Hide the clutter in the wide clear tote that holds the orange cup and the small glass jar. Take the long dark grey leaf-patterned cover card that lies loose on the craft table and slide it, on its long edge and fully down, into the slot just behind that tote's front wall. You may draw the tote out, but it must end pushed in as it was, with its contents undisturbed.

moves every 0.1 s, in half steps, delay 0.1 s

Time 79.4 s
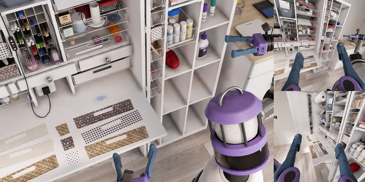C551 R580732487400507497499524597100e643807477 L492721371501507600592461502100e463789294

hold
R488502502498498501500
R465506508496498505500
R440512516493496508500
R421516522493494511500e488516500
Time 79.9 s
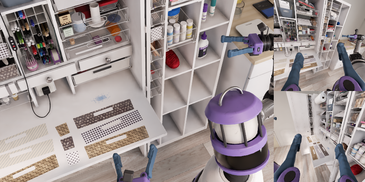C551 R575733488400505496497526597100e643807476 L492721371501507600592461502100e463789294

R409518526491492512500e484514504
R405520527489492513500e485508506
R403520528485496513500e491504508
R402520530479500512500e493496511
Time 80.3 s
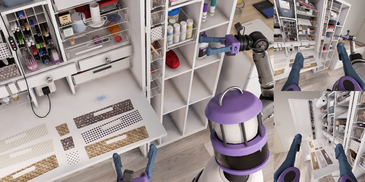C551 R554737494401495490489533594100e640810477 L492721371501507600592461502100e463789294

R403522532476504511500e495488512
R404524534472506511500e497480515
R404524534469508511500e497472523
R405526535471508510500e492464530
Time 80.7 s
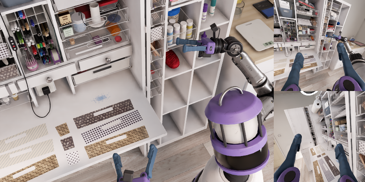C551 R533741501401485494487549586100e639807480 L492721371501507600592461502100e463789294

R430520526479506507500e500458525
R470508512490504503500e515460510
Re525462500
R503500501e523464496
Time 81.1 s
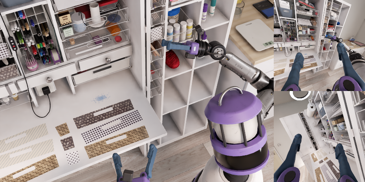C551 R521744505402480499487559580100e641797485 L492721371501507600592461502100e463789294

Re521464497
hold
Re511472499
Re519462496
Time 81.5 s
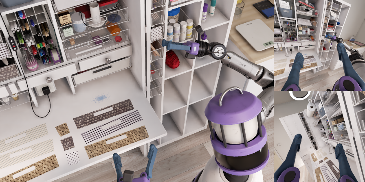C551 R521745505402481499487559580100e643792485 L492721371501507600592461502100e463789294

R481506506493504499460
R447516521480510502460
R426524528472514504460
R426526528472516504460
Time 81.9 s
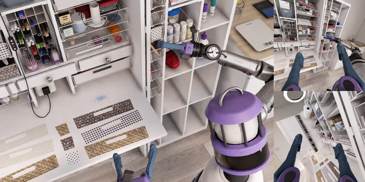C551 R513747508402480506491567574088e644783487 L492721371501507600592461502100e463789294

R431524528472518504460
R429528529470520503461
R427534530469520502500
R427536530469520502500
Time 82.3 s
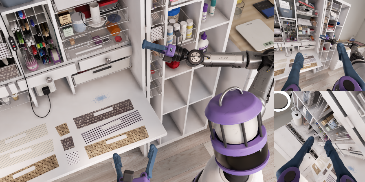C551 R497753514405480523497581558022e632768497 L492721371501507600592461502100e463789294

R429536529469522502500
R430536526470522501500
R433536524472522500500
R437534522471522498500e412512520
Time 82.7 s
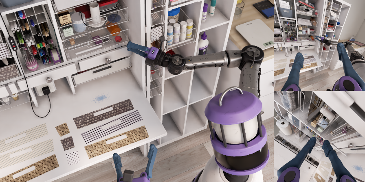C551 R481761520410487541504592538021e614769505 L492721371501507600592461502100e463789294

R437536519470522496500e412508515
R441536517472522495500
R441538517472522495500
R443540516472522495500
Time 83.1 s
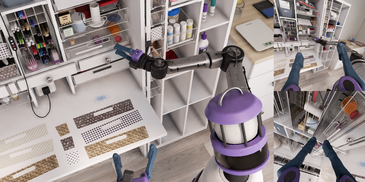C551 R468769525418500557511598516021e594772509 L492721371501507600592461502100e463789294

R443540514472522495500
R445538513472522495500
R450534513475520496500
R462524510482514496500
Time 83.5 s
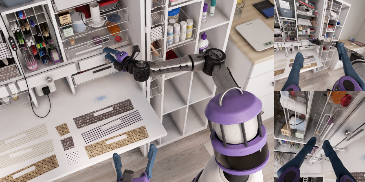C551 R455778528429517568515599492021e575775507 L492721371501507600592461502100e463789294

R478514506487508498500
R492506502
R498502501500502500500
hold
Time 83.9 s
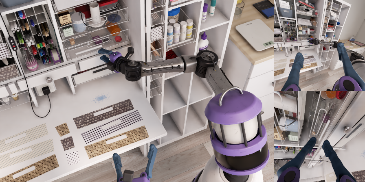C551 R451781530433523570516597484021e567775505 L492721371501507600592461502100e463789294

R500500500500500500500
R499498507
R492494523
R487492542e497488499
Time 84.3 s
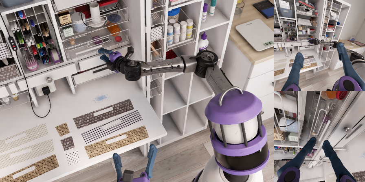C551 R451781531433523571516597484021e567775505 L492721371501507600592461502100e463789294

R481490557500498500500
R482488561
R483494551
R485496538
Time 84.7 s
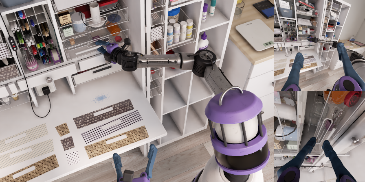C551 R447778543432523570516597484021e564773505 L492721371501507600592461502100e463789294

R487496530
R489496529
R489500529
R490502522
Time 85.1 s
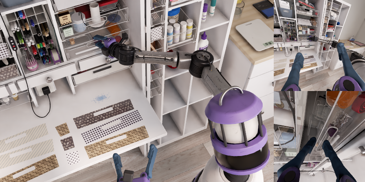C551 R444778550432523570516597484021e561773504 L492721371501507600592461502100e463789294

hold
hold
hold
R500500500500500500487
hold
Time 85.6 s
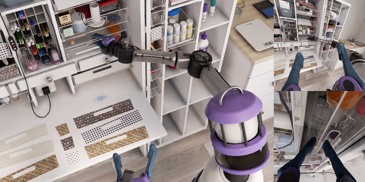C551 R443778552432523570516597484021e560773503 L492721371501507600592461502100e463789294

hold
hold
hold
hold
R500502500500500500497
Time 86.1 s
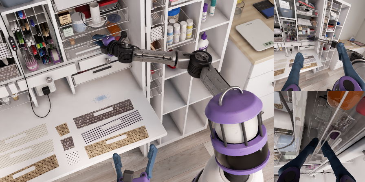C551 R443778552432523570516597484008e559773503 L492721371501507600592461502100e463789294

hold
hold
R509502479
R517502461
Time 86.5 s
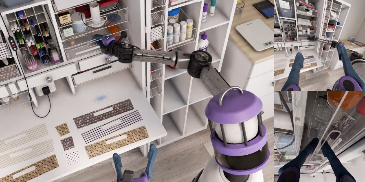C551 R443778552432522570515597484008e559773503 L492721371501507600592461502100e463789294

R521502449
R522502446
R524502445
R524502445
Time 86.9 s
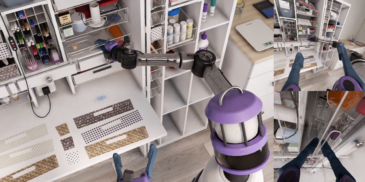C551 R447778542432522570515597484007e564774505 L492721371501507600592461502100e463789294

R524502445
R524502445
R521502449e514496504
R517502458500500500514e511496503
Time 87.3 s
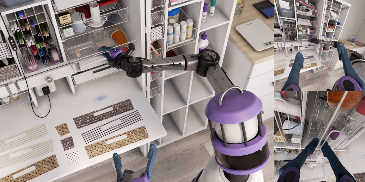C551 R453778531432522570515597484007e569774506 L492721371501507600592461502100e463789294

R509502476e505498502
hold
hold
hold
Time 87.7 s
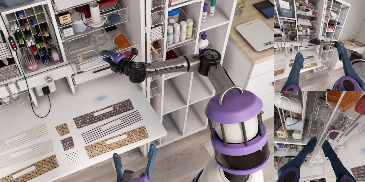C551 R455778525432522570515597484021e570774506 L492721371501507600592461502100e464789294

hold
R508500482
R517502461499498498509
R517510453501494497500
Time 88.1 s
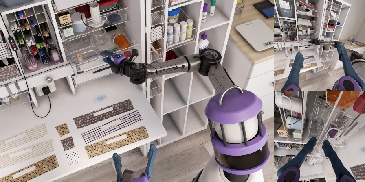C551 R456778522432522570516597484021e570774506 L492721371501507600592461502100e464789294

R513522454500490496500
R502536467499482489500
R491544480499472487500
R486550487498468485500
